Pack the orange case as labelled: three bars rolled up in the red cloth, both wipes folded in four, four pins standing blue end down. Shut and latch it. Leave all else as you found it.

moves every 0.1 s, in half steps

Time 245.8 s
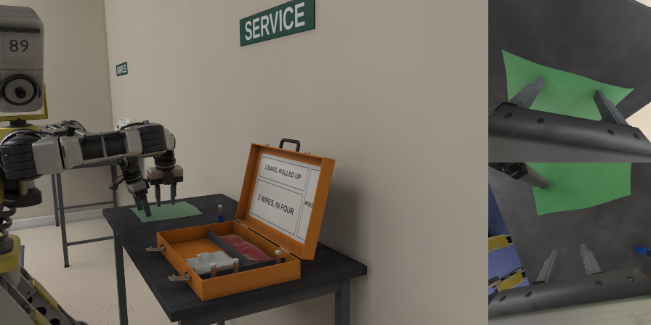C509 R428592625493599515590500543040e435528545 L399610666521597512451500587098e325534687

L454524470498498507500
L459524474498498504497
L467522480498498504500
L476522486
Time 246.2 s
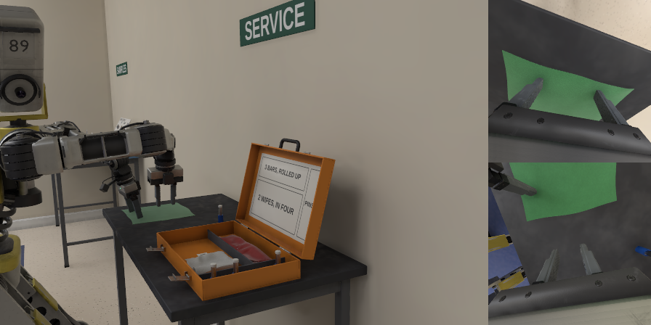C509 R428592624493599515590500543040e435528545 L393610661520597512450500587098e321534687

L481520489
hold
hold
L490520497498500504503
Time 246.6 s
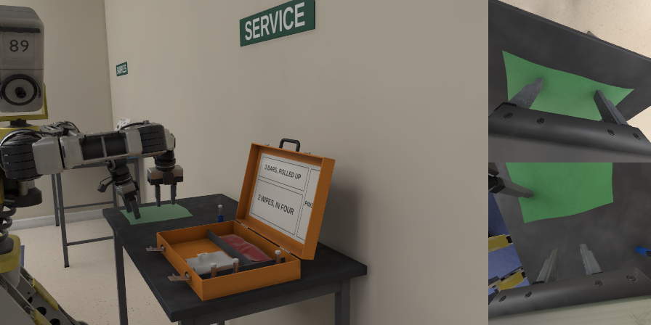C509 R428592625493599515590500543040e435528545 L392610660520597512450500587098e321534687

hold
L492520499498500504497
hold
hold
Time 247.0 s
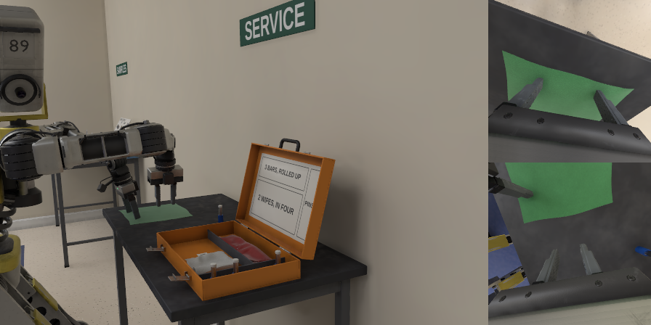C509 R428592625493599515590500543040e435528545 L391610659520597511450500587098e321534687

hold
L492516499
L492512499498498504497
L492502499
L493492501500498503493
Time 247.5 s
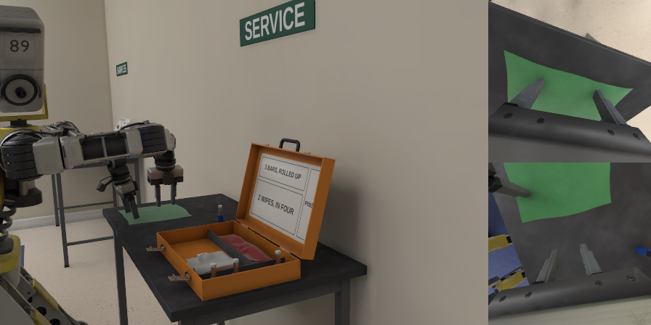C509 R428592625493599515590500543040e435528545 L390610659518598511449500586088e320534687

L497482505498494501500
L501476507496490501497
L501480512496484501500
L502486516494478502495
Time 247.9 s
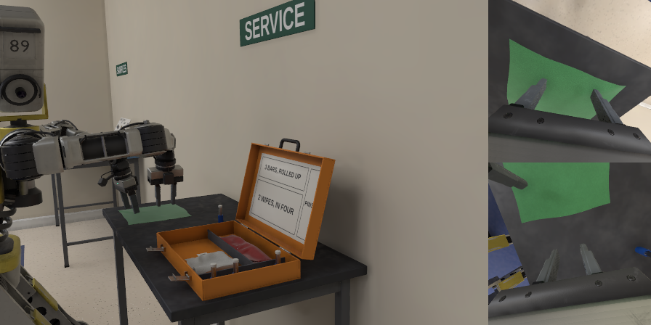C509 R428592625493599515590500543040e435528545 L390606661516598510442502581080e319533687

L505492519492472503500
L506494521491470502496
L505496519491470502500
L505498519491470502496
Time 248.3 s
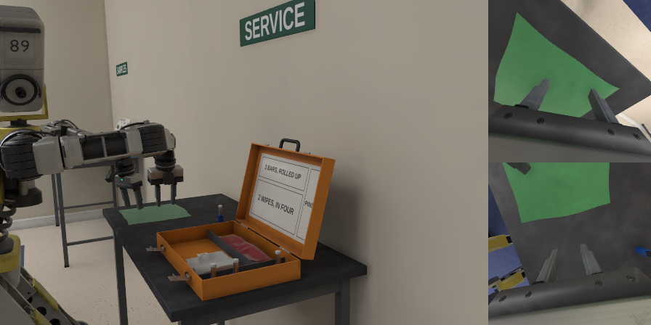C509 R428592625493599515590500543040e435528545 L391604666513599506425505566072e318533687

L506498521491470502500
L506496521492470503495
R498502504 L505496522492470503500
R498504507 L506498521491470502496
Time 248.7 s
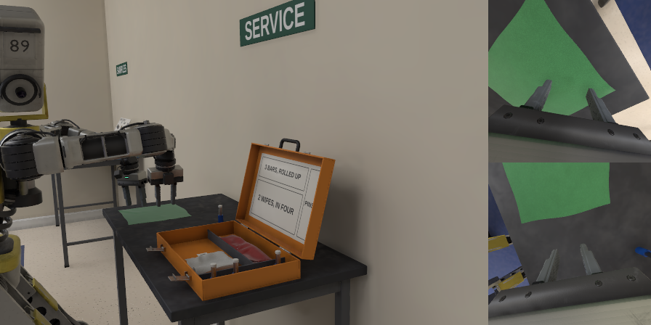C509 R428592625493599515590500543040e435528545 L392603670510599503412507547063e319533687

R494508512 L506498521491470502500
R491510520 L506496521491470502496
R488514530 L506496521491470502500e504494499
R486518537 L505498522491470502495e504492499
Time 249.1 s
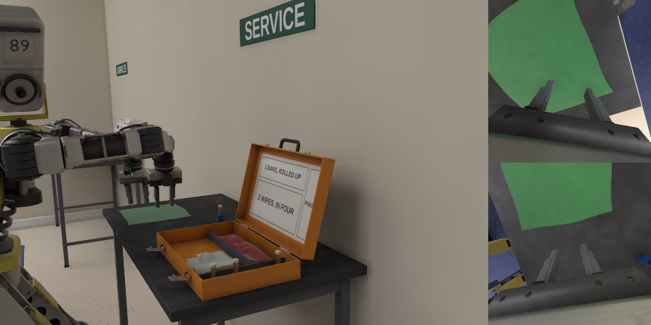C509 R426595630493599515590500543040e433530550 L394603675508600498404508525054e319533687

R484522538 L506496521491470502500
R484522538 L506496521490468503496
R486520537 L506496521490470503500
R486520534 L506498521492470503496
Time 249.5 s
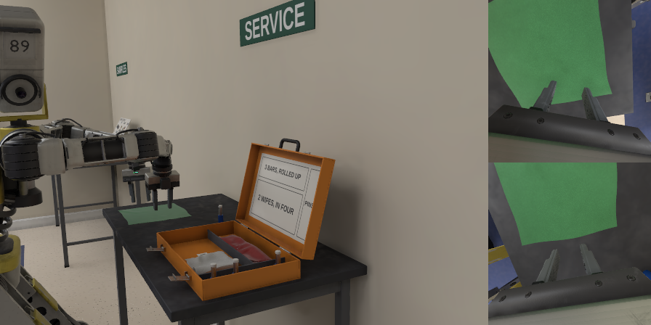C509 R423599638493599515590500543040e427534558 L395602679507599492400507501046e320532687

R490522529502500499500 L506500521492470503500
R492522522 L506502521492470503496
R494522515 L505510522492470503500
R496522511 L505518522492470503500
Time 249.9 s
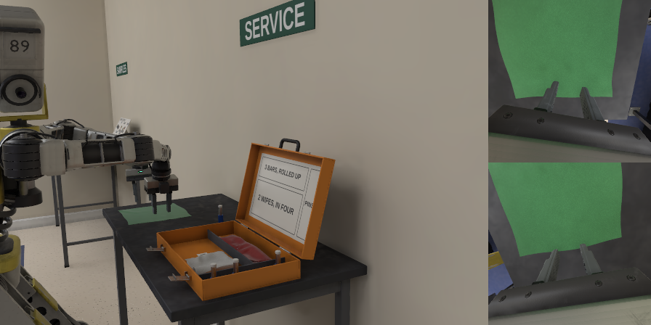C509 R421604643493599515590500543040e423537563 L396603684507599488403504478042e322533687

R498524507 L506524521492472503500
R498522507 L506528521494474505496
R497518505 L504526518495476504500
R498514504 L503522513495482504500
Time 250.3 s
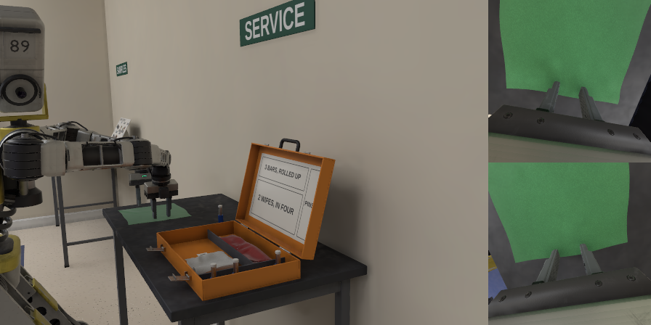C509 R420609644493599515590500543040e421540565 L397609688506599485408499460038e325535687

R500508503 L502514509497488502500
R501506502 L501510504498494501500
R500502500 L500504503
hold
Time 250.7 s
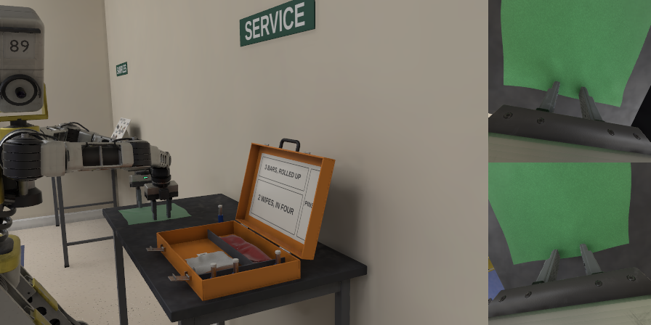C509 R420609644493599516590500543040e420541565 L397610689506598484410498456038e326536686

R500500500
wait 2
R497500500 L501502502502498499500
R496502498 L503500500
R496502498501498502500 L503500500502500499500
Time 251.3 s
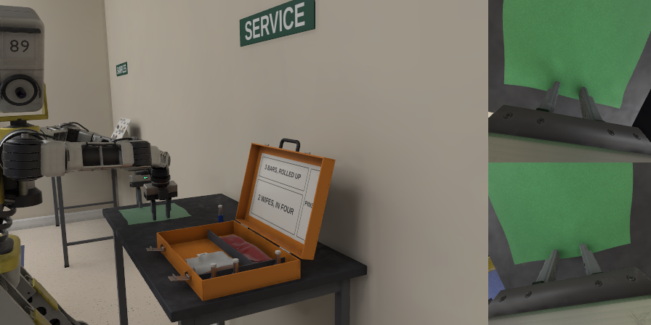C509 R420610644493599516590499543040e420541565 L398610689507599484410499456038e326536686

R496502498 L503500500
L503498500
hold
R500500500
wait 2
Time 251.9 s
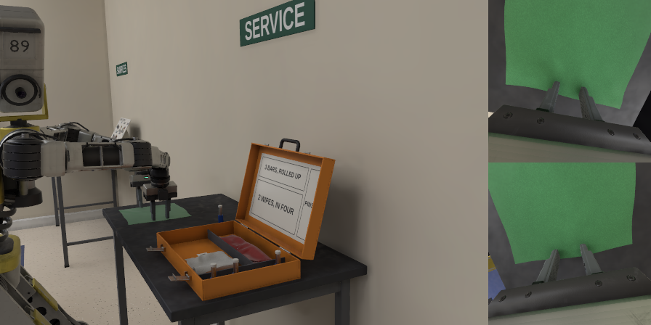C509 R419610644492598516590500544040e421541564 L398610689507599485410500456038e326535686

R500502500 L500504500
R498504501 L500508500
R498506501 L499510498
R500508500 L499510498500500500500
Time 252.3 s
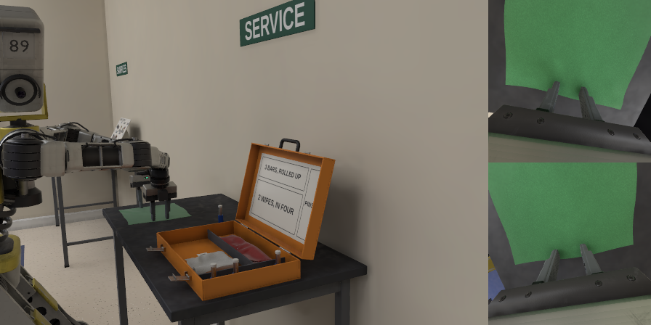C509 R419610644492598516590500544040e421541565 L398610689508599485410500456038e326536686

R500508500498500501497
hold
hold
R500508500500500500495 L499508498500500500494
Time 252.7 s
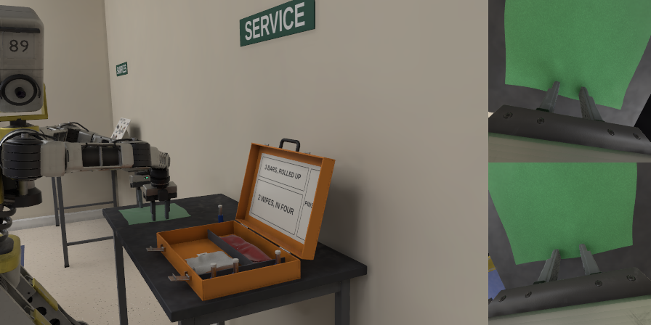C509 R419610644492598516590500544032e420542565 L398610689508599485410500456038e326536686

hold
hold
R500506500
R500506500500500500495 L500508500498500501495
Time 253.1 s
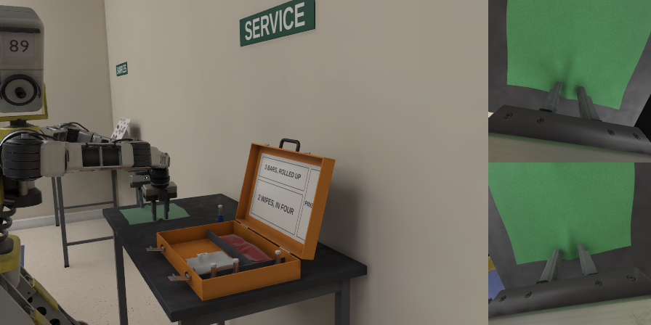C509 R419610644492598516590500544027e420541565 L398610689508599485410500456027e326536686

hold
hold
hold
R500506500498500501494 L500508500500500500494
hold
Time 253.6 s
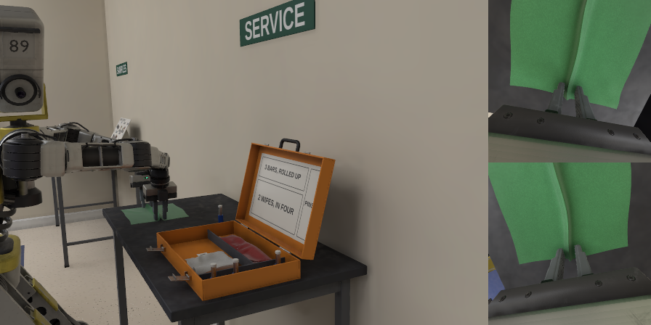C509 R419610644492598516590500544021e420541565 L398610689508599485410500456021e326536686

R500508500
L497510500
R500506500500500500495 L497510500500500500495
hold
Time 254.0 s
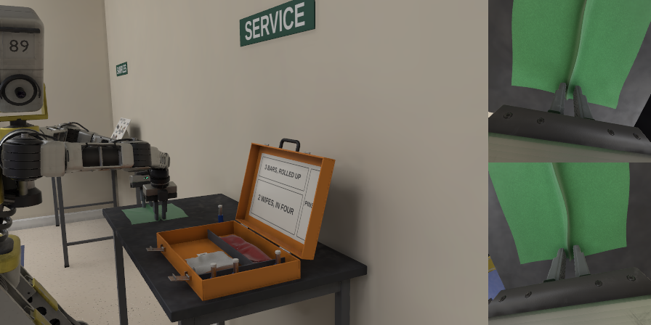C509 R419610644492598516590500544016e420541565 L398610689508599485410501456016e326536686

R501508502500500500494 L500508500498500501494
hold
R500506500498500501497 L498510501500500500497
hold
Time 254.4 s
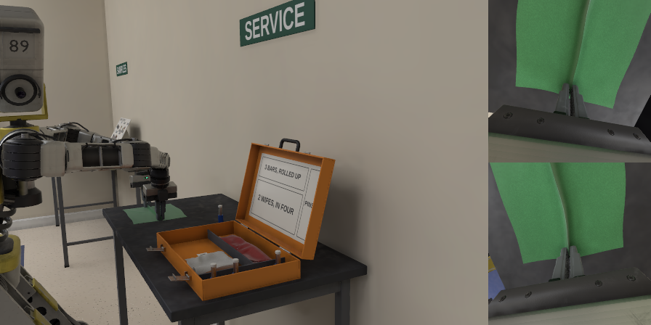C509 R419610644492598516590500544005e420542565 L398610689508599485410501456005e326536686

R500508500500500500495 L497510500498500501495
hold
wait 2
R500504500 L497506500
R500502500 L497502500
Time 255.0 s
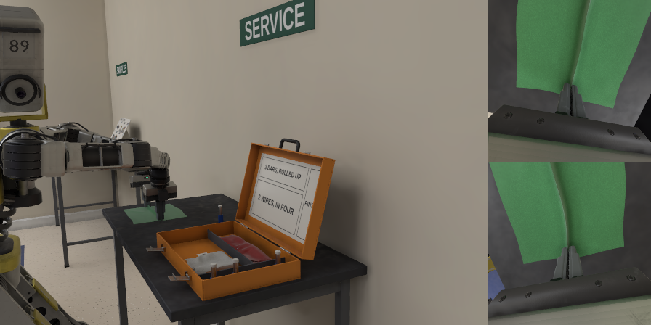C509 R419610644492598516590500544002e420541565 L398610689508599485410500456002e326536686

R500494500 L497496500500502500500
R500484500 L500486500
R500472500500502500500 L500474500
R502466499 L500466500
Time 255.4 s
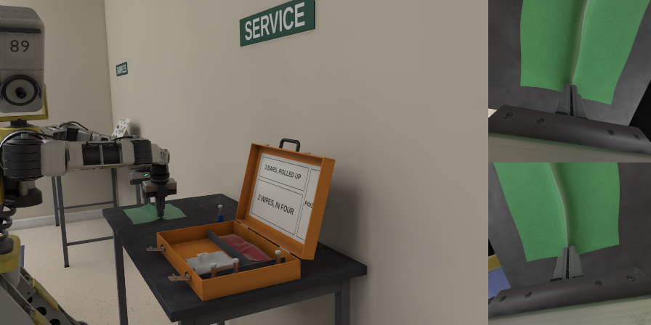C509 R419606644492598516590500543002e421540564 L398606689508599485410500456002e325535687

R503460500 L500460500
R503458500497500500500 L502456499498502501500
R502454499 L502454499
R502452499500500500500 L503452498
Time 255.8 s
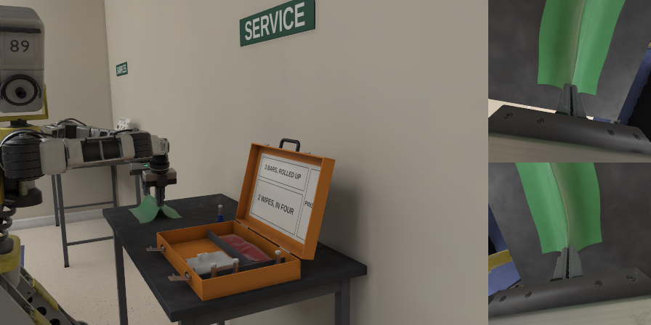C509 R420596644493599515590500543002e422534564 L398597689507598484410500457002e324532687

R509452495 L505454493
R514456492 L510456490502500499500
R522460485500500497500 L522460483
R531462478502500496500 L531462475502500496500
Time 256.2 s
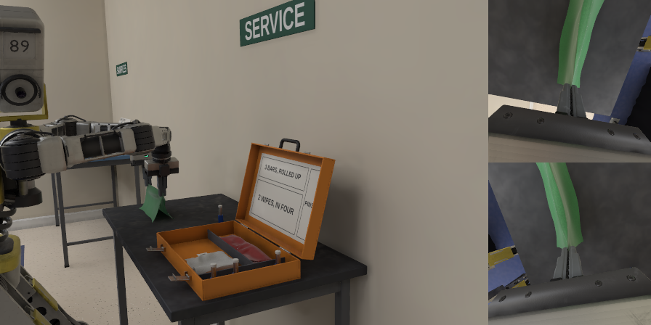C509 R423587642494599516590499543002e424529562 L402587686508599485410501457002e325530686

R540468466502500496500 L540468466502500496500
R546474458502500496500 L546474461503500495500e529482495
R548482454502500496500 L548482454502500493500
R548488452502500496500 L549488449501500494500
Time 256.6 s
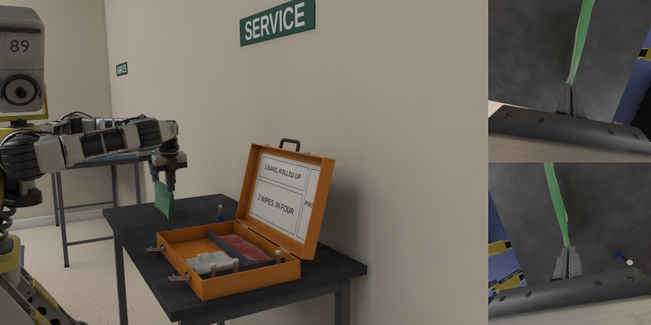C509 R433582633497598518590495543002e430525552 L412582677512598487410505457002e332527685

R546494448501500494500 L547496447502500496500
R546500446502500496500 L545500447502500496500
R545502444502500496500 L545502444502500496500
R544502442502500496500 L544502442502500496500
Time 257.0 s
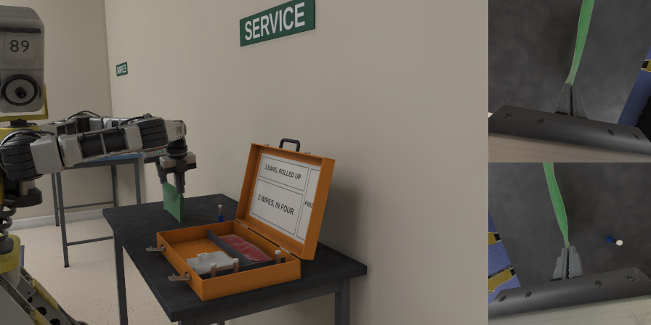C509 R443581621500598519590491543002e437524540 L422582665514598488410508457002e341526683

R545500441 L545502441501500494500
R545502441500500497500 L545502441501500494500
R543502445502500496500 L543502445502500496500e545490480
R542502449502500496500 L542502449502500496500
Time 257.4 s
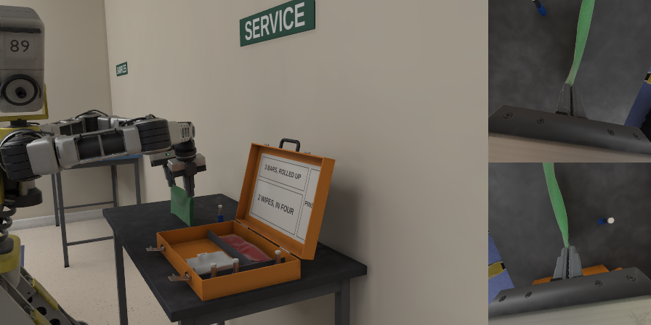C509 R453582608503598521590488543002e441524527 L431582653517598489410511457002e351525679

R535500457500500497500 L533500458502500496500
R527502466500500497500 L525500467
R517502476 L518500478500500497500
R510500487 L510500487
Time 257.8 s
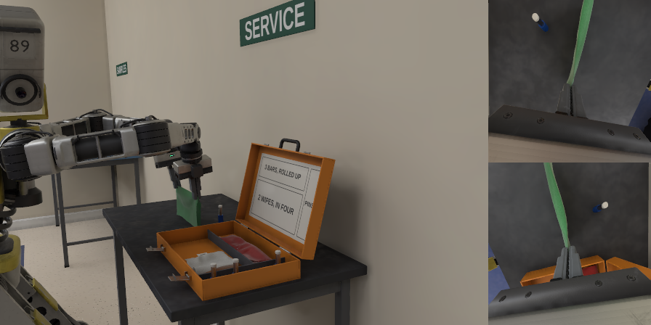C509 R458582602504598521589487543002e442524520 L436582646519598490411513457002e357524676

R505500493 L503500495
R502500499 L502500499
hold
hold
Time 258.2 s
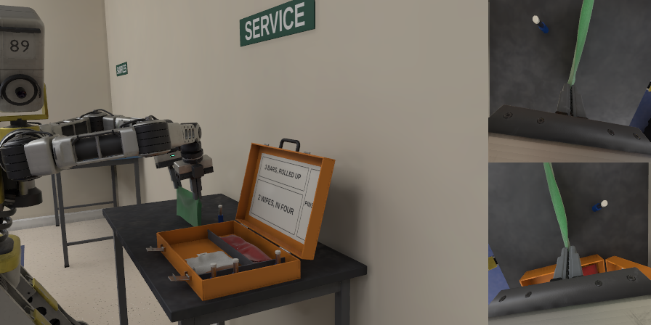C509 R458582601504598521589487543002e442525519 L437582646520598490411514457002e358524676

hold
hold
hold
hold
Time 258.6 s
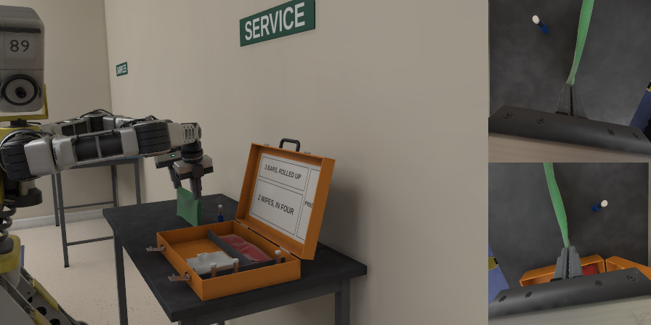C509 R458582601504598521589487543002e442525519 L437582646520598490411513457002e358524676

hold
hold
hold
R497502500500500497500 L496502498
